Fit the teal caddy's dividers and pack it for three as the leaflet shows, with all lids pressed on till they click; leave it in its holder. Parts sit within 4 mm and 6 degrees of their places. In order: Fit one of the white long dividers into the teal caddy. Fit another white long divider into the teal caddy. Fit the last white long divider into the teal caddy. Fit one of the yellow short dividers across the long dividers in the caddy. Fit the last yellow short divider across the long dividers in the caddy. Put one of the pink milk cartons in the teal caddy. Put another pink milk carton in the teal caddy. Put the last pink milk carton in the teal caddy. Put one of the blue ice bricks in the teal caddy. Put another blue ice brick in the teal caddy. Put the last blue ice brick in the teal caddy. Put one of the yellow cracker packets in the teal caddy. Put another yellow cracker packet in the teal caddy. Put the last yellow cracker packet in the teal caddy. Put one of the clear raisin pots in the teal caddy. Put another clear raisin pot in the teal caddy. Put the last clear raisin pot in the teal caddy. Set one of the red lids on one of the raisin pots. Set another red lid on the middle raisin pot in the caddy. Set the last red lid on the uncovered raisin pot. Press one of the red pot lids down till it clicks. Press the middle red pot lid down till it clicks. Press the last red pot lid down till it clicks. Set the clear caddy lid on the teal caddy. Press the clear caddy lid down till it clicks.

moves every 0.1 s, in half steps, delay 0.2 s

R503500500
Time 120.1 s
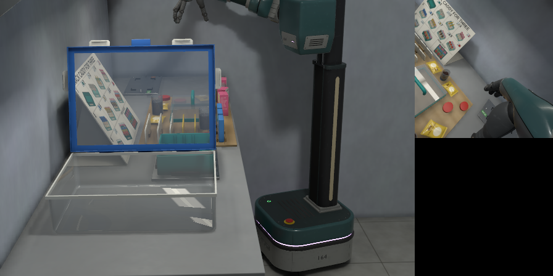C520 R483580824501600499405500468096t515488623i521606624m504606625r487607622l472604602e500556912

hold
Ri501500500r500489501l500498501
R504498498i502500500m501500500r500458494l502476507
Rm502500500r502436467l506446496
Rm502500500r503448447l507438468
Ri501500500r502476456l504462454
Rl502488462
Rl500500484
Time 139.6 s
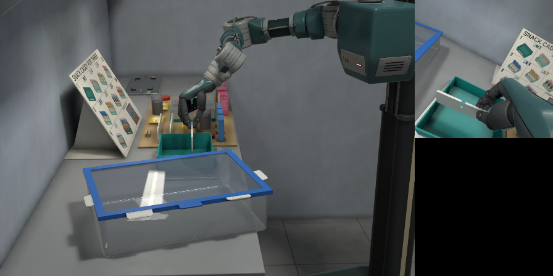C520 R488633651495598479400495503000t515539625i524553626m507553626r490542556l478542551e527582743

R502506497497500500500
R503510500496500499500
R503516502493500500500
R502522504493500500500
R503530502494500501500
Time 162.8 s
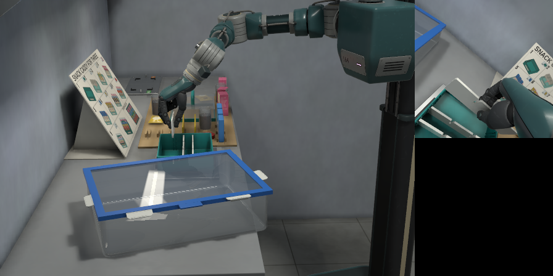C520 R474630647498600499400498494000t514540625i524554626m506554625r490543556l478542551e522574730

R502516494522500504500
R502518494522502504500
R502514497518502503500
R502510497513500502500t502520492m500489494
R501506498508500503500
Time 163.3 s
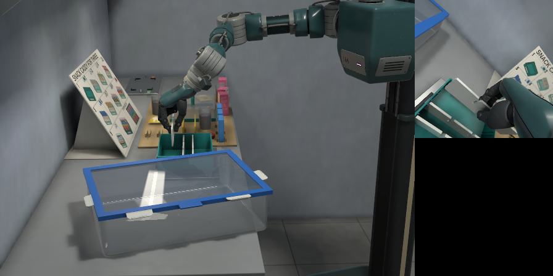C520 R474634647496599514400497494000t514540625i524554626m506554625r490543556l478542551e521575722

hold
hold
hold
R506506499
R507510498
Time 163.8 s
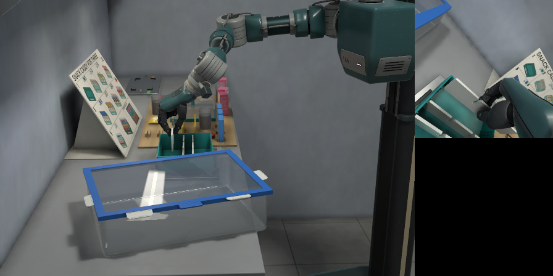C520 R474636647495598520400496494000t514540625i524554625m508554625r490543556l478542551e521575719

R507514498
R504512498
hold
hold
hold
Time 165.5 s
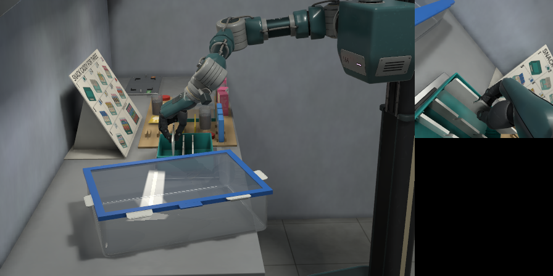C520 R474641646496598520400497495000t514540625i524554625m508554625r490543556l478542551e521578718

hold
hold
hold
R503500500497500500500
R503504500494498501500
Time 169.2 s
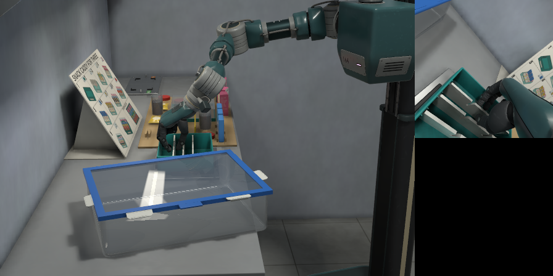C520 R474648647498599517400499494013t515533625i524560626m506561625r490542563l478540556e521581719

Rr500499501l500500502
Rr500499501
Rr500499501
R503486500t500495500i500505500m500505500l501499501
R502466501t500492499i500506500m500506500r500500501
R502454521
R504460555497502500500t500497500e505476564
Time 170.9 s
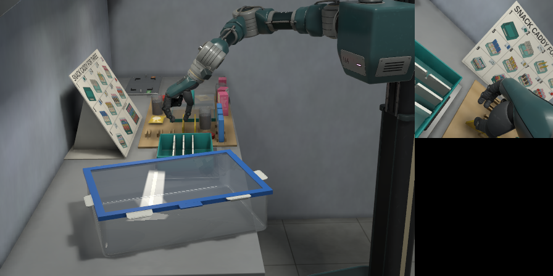C520 R476639696499600506400500497025t515526625i524566626m506567626r490540566l479539560e539574766

R507498602493502500500
R507500602496502499500
R505504584496502499500
R505514554
R504516525
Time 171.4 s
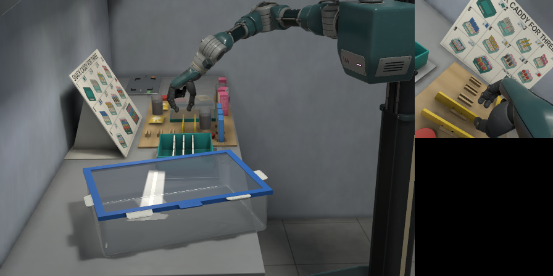C520 R478639720500600501400500498025t515526625i524566626m506567626r490540566l479539560e554573781

R503512510500500500500
R502504504
hold
R503498500
hold
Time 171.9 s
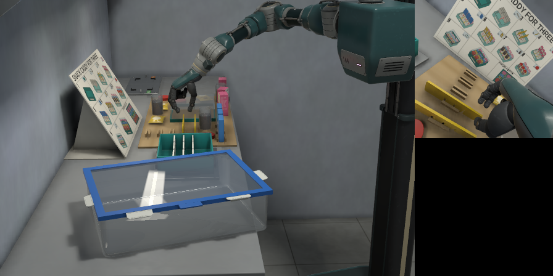C520 R478642726500600500400500499025t515526625i524566626m506567626r490540566l479539560e559572784

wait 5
R502508497t500507500i500494500m500495500
R502520497e492500494
R501526498i500494500m500495500
R501522498t500505500i500494500m500494500
R503518500t500505500i500494500m500495500
R503510500t500505500i500494500m500494500
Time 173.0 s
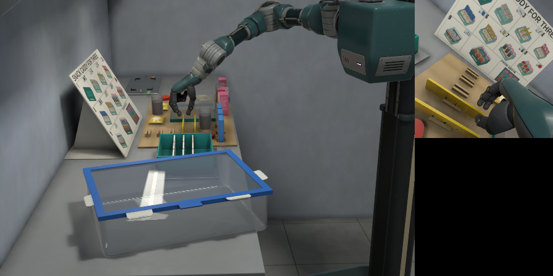C520 R478646726500600500400500499013t515533625i524560626m506561626r490540566l479539560e557573783

Rt500505500i500493500m500494500
Rt500505500m500494500
Rt500503499i499497499m500499499
Rt501508497i498496498m500499498r500500499l500500499
Rt502512495i498495497m500497497r500500497l501500497
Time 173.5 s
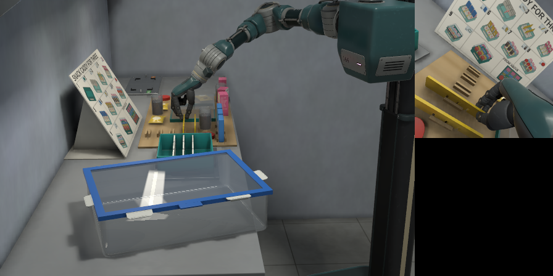C520 R478648726500600500400500499002t515537625i525553627m506554626r490540566l479539560e557573783

Rt502513495i499497498
Ri500497498r500500497l501500497
Rt502511496i500497498r500500497l501500497
R502494497t502514495i499496497m500497498
R502472497t502520492i498494496m499494497r500500497l500500498
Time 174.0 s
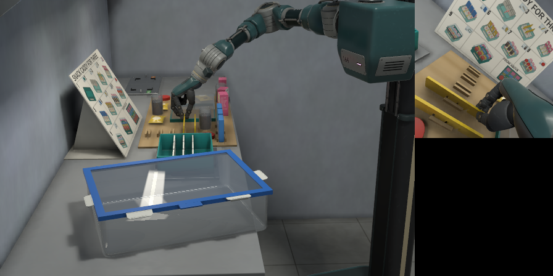C520 R478648726500600500400500499000t515537624i523551626m506553624r490540563l479539557e557573783

R501444496500498500500i498492495r500500497l500500498
R501418486502490501500t502519493i498490496m499493497l500500498
R499408472502482501500r500501498l500501498
R496430455500472500500
R495462444499464502500
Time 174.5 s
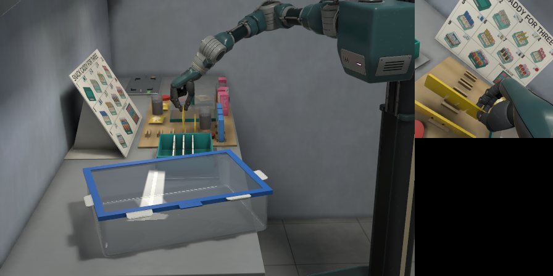C520 R478638724500600500400500496000t515539624i524553625m506553624r491540559l479539553e559571784

R494486438500462503500m500492496r499501499l500501499
R494494438500460503500e473494483
R496496438499460502500
R495494439499462502500r500501499l500501499
R496496438499462502500
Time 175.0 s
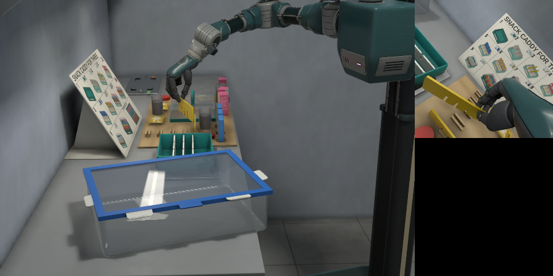C520 R476628710499600500406499465000t515539624i525553626m506554625r490541557l479541552e553569781

R496498438500460503500
R498498439500460503500
R495496439500462503500
R495496439499462502500
R496496438499460502500
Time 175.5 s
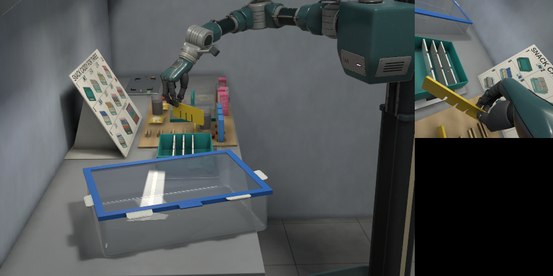C520 R473628693497600499427497432000t515539624i525553626m506554625r490542556l478542551e543570772

R496498438502460501500
R495498439502462501500
R495496439499462502500
R498496439499460502500e468508449
R498496439500460503500t503518493r500501499
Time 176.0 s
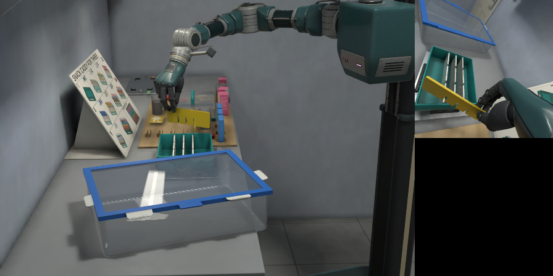C520 R471627677496600499456497410000t515539624i525553626m506554625r490542556l478542551e534572760

R496496438500462503500
R495498439499462502500
R496498442499464502500
R499506457500472503500
R502514474500482503500
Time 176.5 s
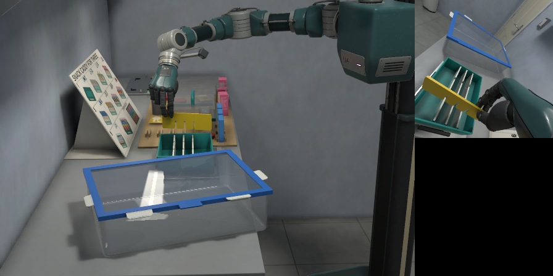C520 R469627660496600496490496401000t515539624i525553626m506554625r490543556l478542551e526575744

R501512488
R500506493500496500500
hold
hold
hold
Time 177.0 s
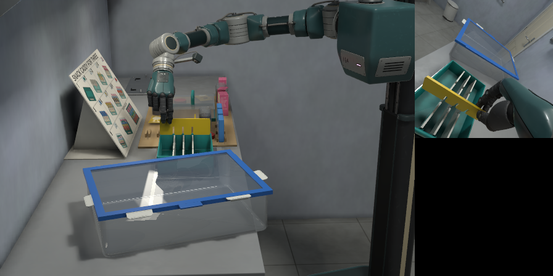C520 R469629655495600496502496400000t515539624i525553626m506554625r490543556l478542551e525577739

R504498501499504502500
R504498501498506503500
R504500501498504503500
R503500500498502503500
hold
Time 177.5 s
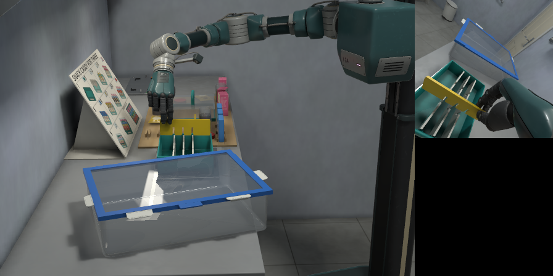C520 R469629655494600495501495400000t515539624i525553626m506554625r490543556l478542551e525578740

hold
hold
R504504498t504517494i496489496m499491496
R504510498
R504516498
R504518498
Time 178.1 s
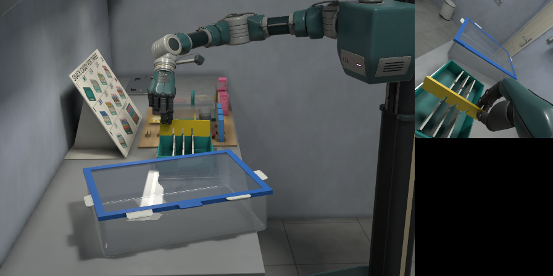C520 R469630655493600494500494400000t515539624i524553626m506553625r490543556l478542551e525578741

R506514499e500504497
R506508499e498502496
R504506498500500497500e499502494
R501512498499500494500
R498518499500500493500
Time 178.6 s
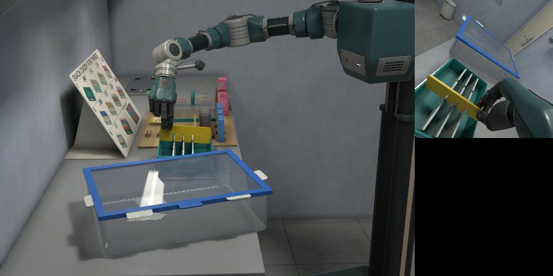C520 R469634655493600494500494400000t515539624i523553626m506553625r490543556l478542551e525579740

R498524499500500493500
R500530497501500496500
R501534498
R503534500t503518493i498490495
R504530501
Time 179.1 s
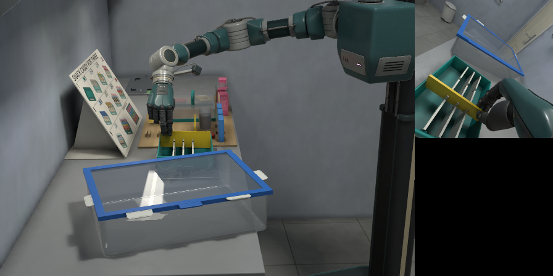C520 R469640655499600494499494400000t515539624i523553626m506553625r490543556l478542551e525583737

R506534499
R506536499
R504528501
hold
hold
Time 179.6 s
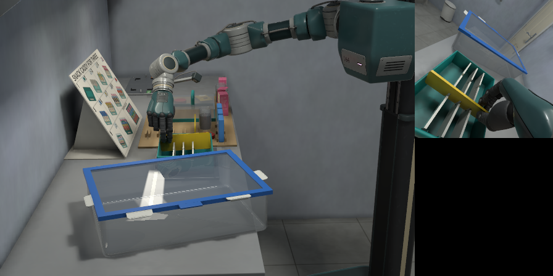C520 R469644655498600493499493400000t515538624i523552625m506552624r490543556l478542551e525586736

R504512501
R504504501
R504500501
R504496501
R504494501t502519493i498492497m500493496
R504494501
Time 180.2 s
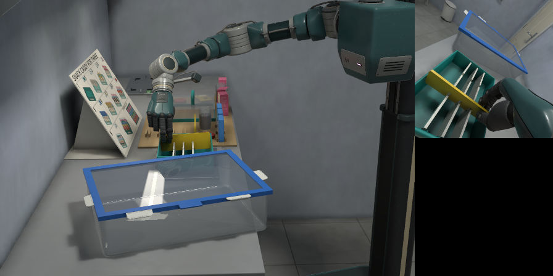C520 R469644655498600494499494400000t515538624i523552625m506552624r490543556l478542551e525585736

hold
hold
hold
hold
R504494498
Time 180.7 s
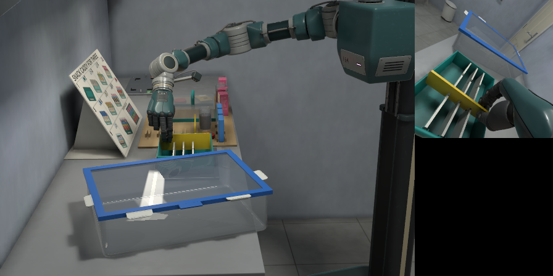C520 R469644655498600494499494400000t515539624i523553625m507553624r490543556l478542551e525585737

R504492498
R503492500502498501500
R503494500502494504500
R504496498502492504500
R504498498500494503500
R503498500500496503500
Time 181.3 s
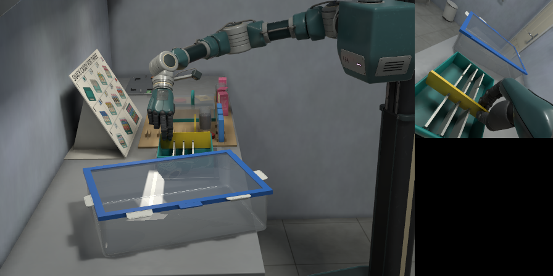C520 R469642655497600495502495400000t515539624i523553625m507553624r490543556l478542551e525584737

Re498494499
hold
hold
hold
R502506497
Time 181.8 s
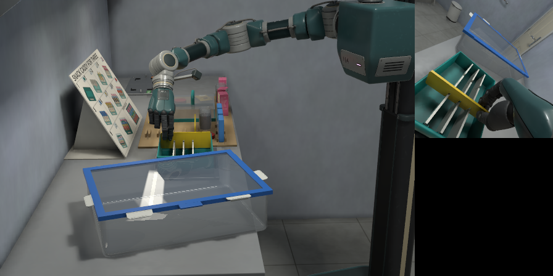C520 R469642655496600495505495400000t515539624i523553625m507553624r490543556l478542551e525583737

R502512497
R504518498
R503520500
R503522500t501518493
R503518500
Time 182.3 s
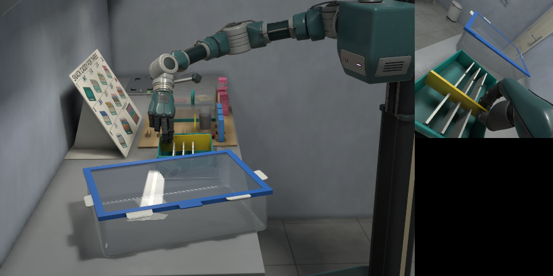C520 R469646655496600495505495400000t515539624i523553625m507553624r490543556l478542551e525585736

R503514500
R503510500
hold
hold
hold
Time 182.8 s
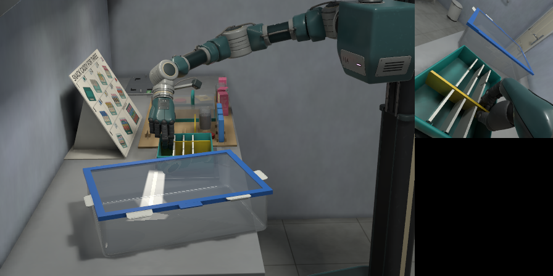C520 R469649655496600495505495400000t515539624i523553625m507553624r490543556l478542551e525587735

Rt500509497i499496499m499496498
Rt501500500i500499500m500499500
Rt500499500i500501500m500501500
Rt500499500i500502500m500502500
Rt500499500i500503500m500503500
Rt500498500i500503500m500503500
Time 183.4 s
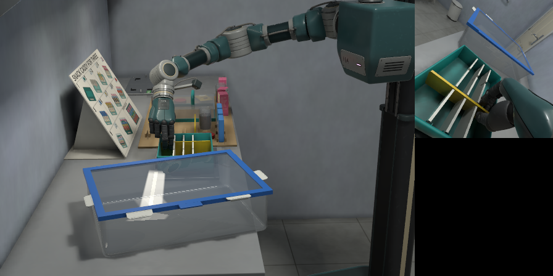C520 R469649655496600495505495400002t516536625i524554626m507554625r490543556l478542551e525587735

Rt500496499i500506499m500505500r500499504l500499503
Rt500497500i500505500r500499503
Ri500504500m500503501r500498507l501498506
Rm500502501r500499504l500499504
Rr500500504l500500503
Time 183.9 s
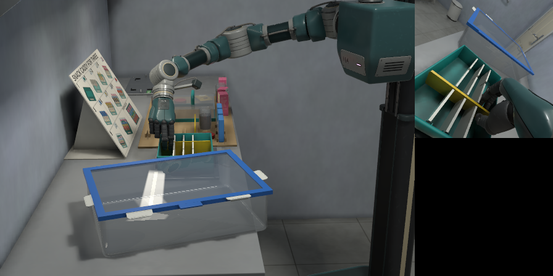C520 R469649655496600495505495400012t515533624i523560625m507559625r490542559l478541553e525587735

Rr500500502l500500502
Rr500500502
Rr500500502
Rr500500502l500500501
R504486498t500495500i500505500m500505500
R503460500500502500500t500494500i500506500m500506500r500499501
R505440506500508500500i500506500l501500501
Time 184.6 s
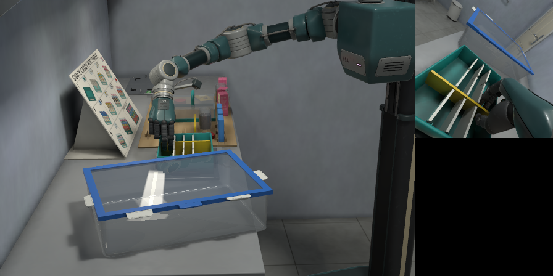C520 R469649655496600495505495400015t515532625i523562625m507562625r490541565l478540559e525587735

R511434518501520498500i500503500e506458542
R516450529501530498500i500501500
R517474535500536497500
R519496534500538497500
R518502536500538497500
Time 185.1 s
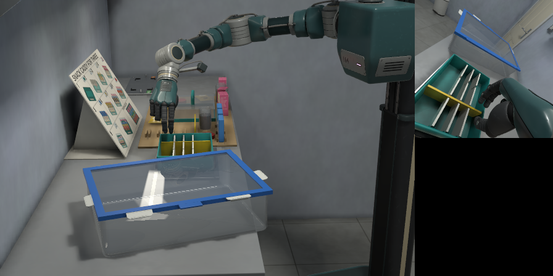C520 R471636660496600496488496401025t515527625i523567625m507567625r490540566l479540559e527579744

R518500536500538500500
R518500536500538500500
R519500534500538497500
R519502534500538497500e519484532
R518502536501540498500
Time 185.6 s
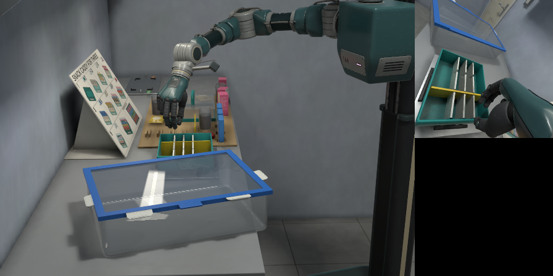C520 R475636670496600497455496411025t515527625i523567625m507567625r490540566l479540560e533575757

R518500536501540498500
R518502536500540497500
R518502536500538497500
R519502534501538498500
R519500534501538498500
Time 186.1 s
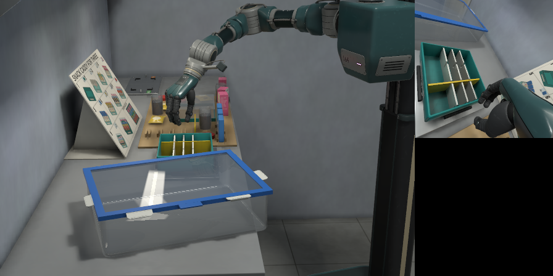C520 R479637679497600498426497433025t515527625i523567625m507567625r490540566l479540560e539572766

R518502536501540498500
R517502535501540498500
R517500535501538498500
R519500534500538497500
R518502536500538497500e512494514
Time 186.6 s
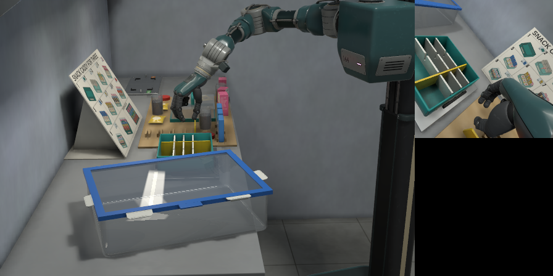C520 R484638689498600499407498463025t515527625i523567625m507567625r490540566l479540560e543574771

R518502536501538498500
R516506529503532500500
R511514518501522498500
R508516509500512500500
R505512504500506500500
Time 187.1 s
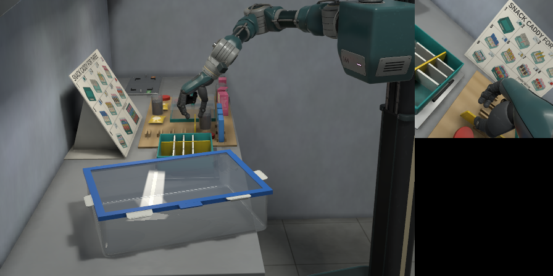C520 R488639698500600499400500494025t515527625i523567625m507567625r490540566l479540560e546574774

R503506502
hold
hold
hold
R504510498t500506500i500495500m500495500
R506522499
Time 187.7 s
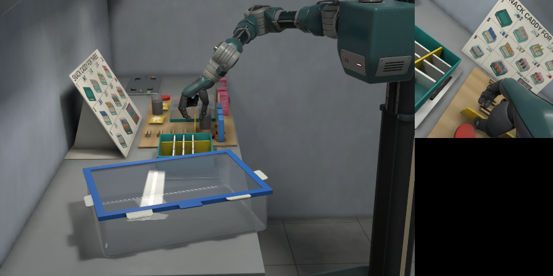C520 R488642700500600499400500498025t515527625i523567625m507567625r490540566l479540560e547575774

R504526501t500506500i500495500m500495500
R503524500t500506500i500495500m500494500
R501518498t500505500i500495500m500494500
R501512498t500506500i500495500m500494500
Rt500506500i500494500m500494500
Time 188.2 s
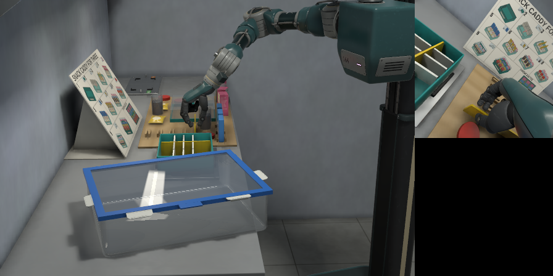C520 R488648700500600499400500498009t515536625i524560626m507558626r490540566l479540560e546577774

Rt500506500i500494500m500494500
Rt500502499i500494499m500499499
Rt500507498i500498499m499497498
Rt501512496i499498498m499496497r500500498l500500498
Rt501514495i499497498m499494497r500500497
